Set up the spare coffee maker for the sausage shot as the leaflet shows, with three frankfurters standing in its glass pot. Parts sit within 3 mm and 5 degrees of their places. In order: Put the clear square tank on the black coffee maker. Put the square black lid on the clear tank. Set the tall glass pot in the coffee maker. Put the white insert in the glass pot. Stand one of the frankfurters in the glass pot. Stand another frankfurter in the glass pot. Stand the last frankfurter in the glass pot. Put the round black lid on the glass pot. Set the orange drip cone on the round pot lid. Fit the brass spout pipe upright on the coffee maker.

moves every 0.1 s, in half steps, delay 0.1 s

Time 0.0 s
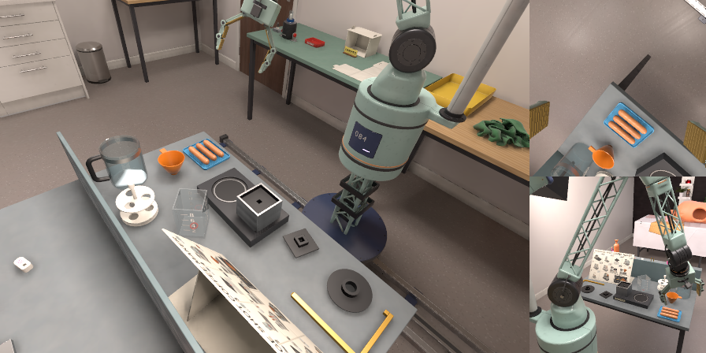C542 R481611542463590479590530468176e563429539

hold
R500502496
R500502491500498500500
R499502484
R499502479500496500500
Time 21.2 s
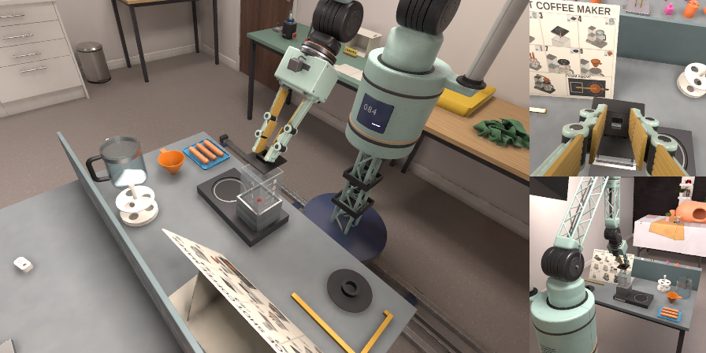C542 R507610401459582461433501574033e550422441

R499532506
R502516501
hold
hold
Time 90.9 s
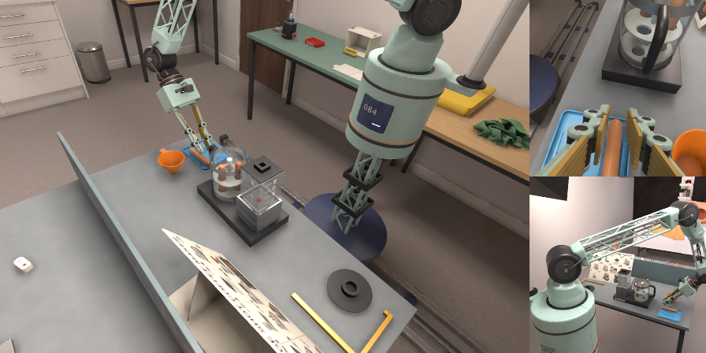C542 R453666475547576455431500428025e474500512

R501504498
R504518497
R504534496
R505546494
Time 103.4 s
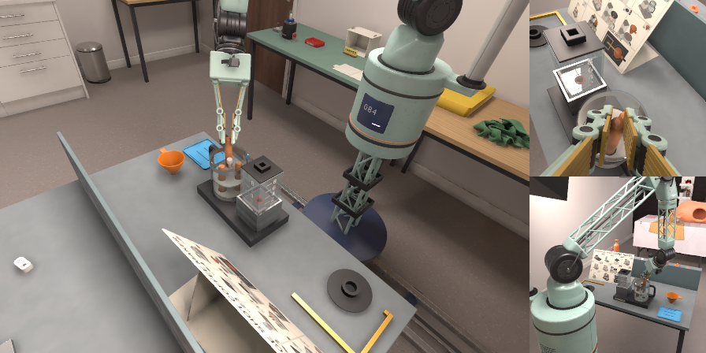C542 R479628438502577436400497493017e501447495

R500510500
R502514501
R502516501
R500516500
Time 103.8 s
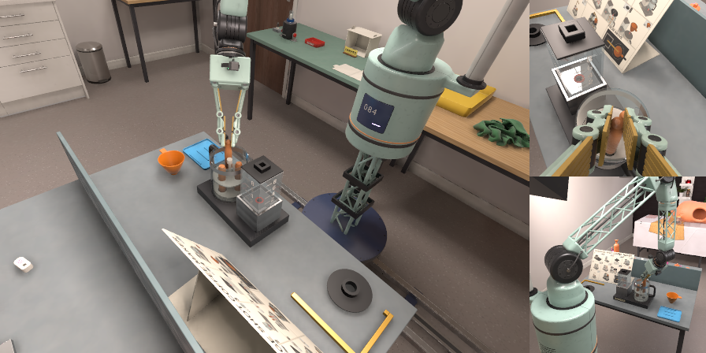C542 R479631437502577436400497493017e500449494

R499514502
R499510502
R500504500
hold
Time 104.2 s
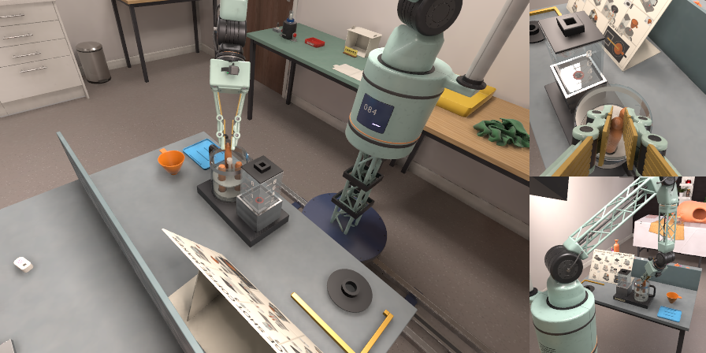C542 R479634438502577436400497493017e498452494

hold
hold
R502508501
R501516503
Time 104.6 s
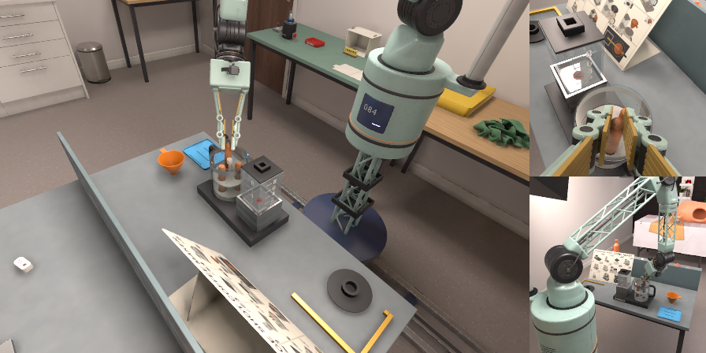C542 R479634437502577436400497493017e498452494

R499522502
R499522502
R501520503
R501518503
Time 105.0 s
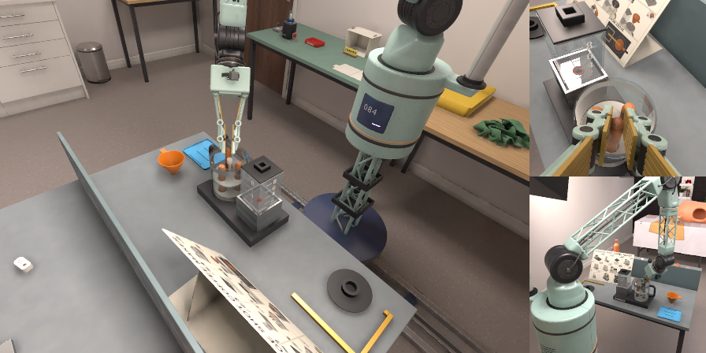C542 R479638438502577436400497493017e495456494

hold
R500502500
hold
hold
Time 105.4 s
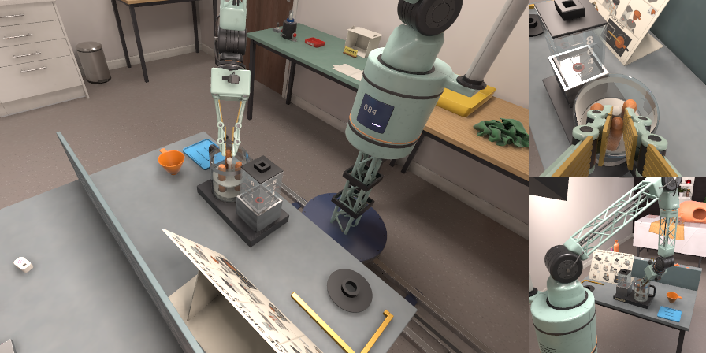C542 R480640438502577436400497493017e493458494

hold
hold
hold
hold
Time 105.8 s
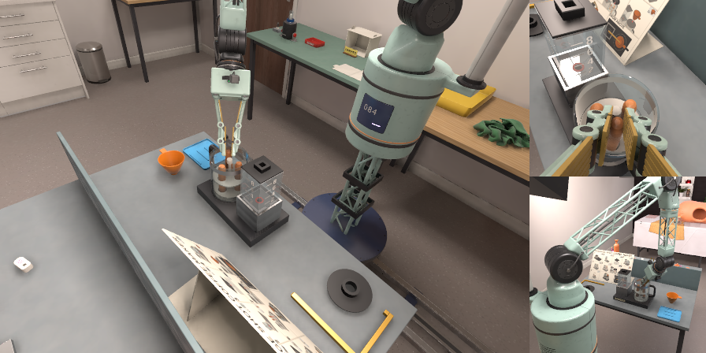C542 R480640438502577436400497493017e494458494

R500500500500500500508
hold
hold
hold
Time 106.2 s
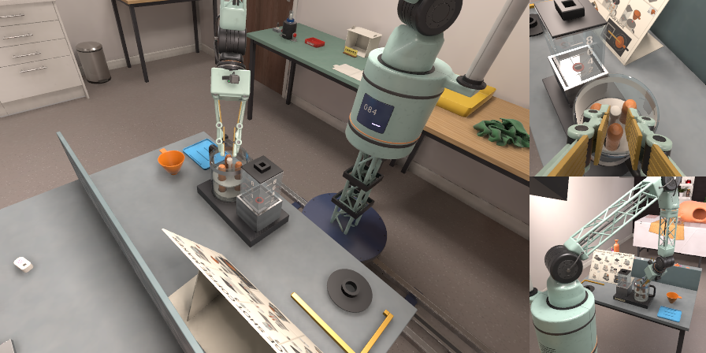C542 R480640438502577436400497493025e494458494

hold
hold
R500498500
R500486500
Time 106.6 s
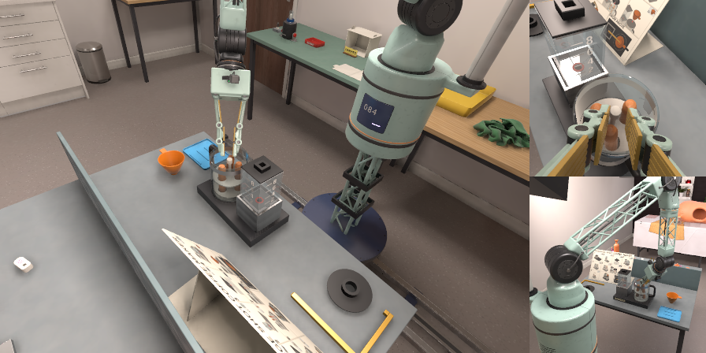C542 R480640438502577436400497493025e494458494

R500468500
R504440496
R510420485500500500540
R528410463500500500540
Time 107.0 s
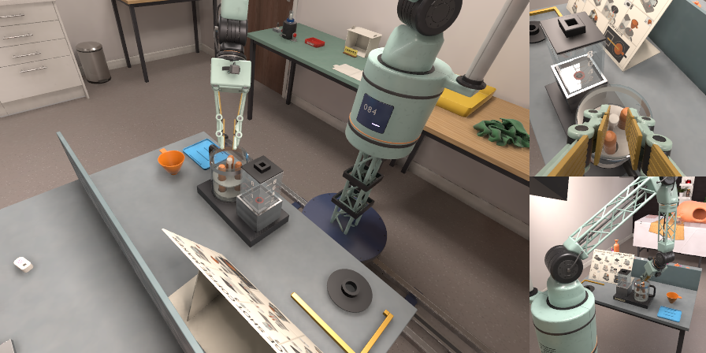C542 R480633438501577436400497494025e498451494

R543412441500500500540
R560426425501500498540
R574444416499498497533
R579466410498500499500
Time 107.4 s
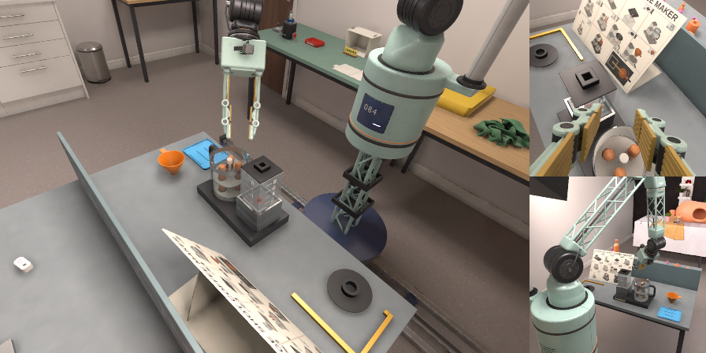C542 R491613424501578437400496495056e514434486

R584484408496504498500
R591500412496508498500
R592514414498510499500
R587526421499512497500
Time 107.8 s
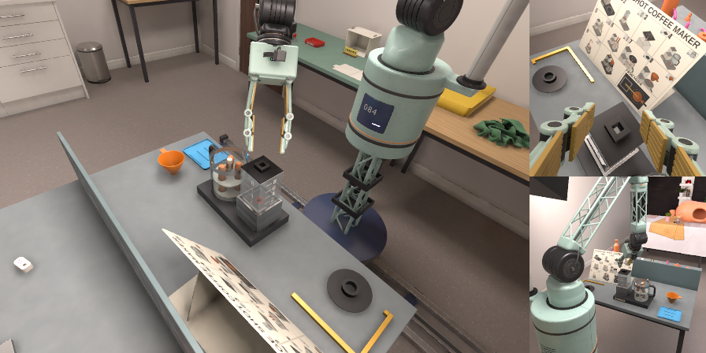C542 R510610405498578437400497499068e526427468

R582534430499514497500
R579540437499514497500
R577544440498514499500
R573550443498514499500
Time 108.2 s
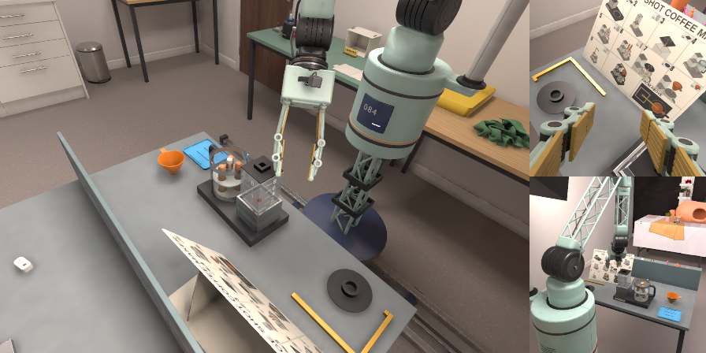C542 R528617389492578438401498511068e534432444

R572554447499516497500
R573558447499516497500
R574560450500516500500
R571562453500516500500
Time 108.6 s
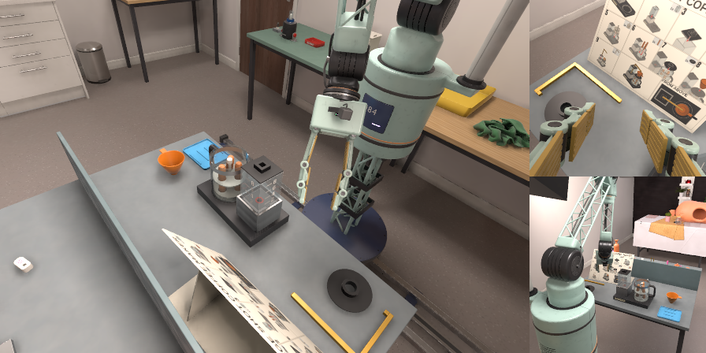C542 R542628379486578439402499521068e542445418

R570568455501514498500
R572574455501514498500
R573580454500514500500
R573586454500512500500
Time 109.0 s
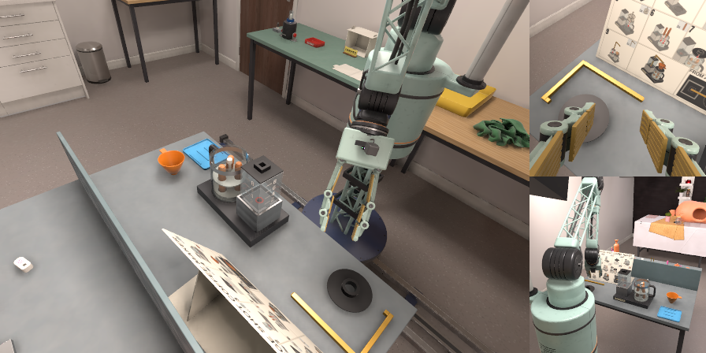C542 R559645367479579442406500534068e558462391

R566588457500508500500
R554584460500506500500
R537570467
R515548474
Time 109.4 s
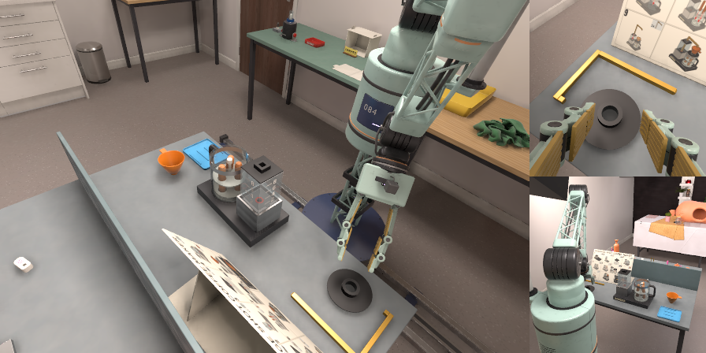C542 R572664358476579443408500539068e578484370

R500526482
R496510494
hold
hold
